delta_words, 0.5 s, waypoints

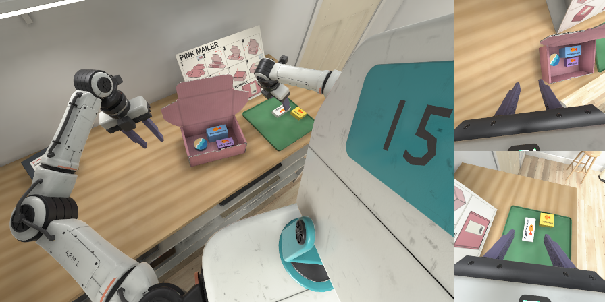R 248 649 686, 42 84 34, 63 0 -77, 81. L -234 583 416, 24 97 8, 92 -25 30, 50. Base. Camera 744, 2 84 54, 100 -3 0

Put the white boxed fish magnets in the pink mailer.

R right 37 down 71 away 24 cw 1 close 21 L right 0 B500500500
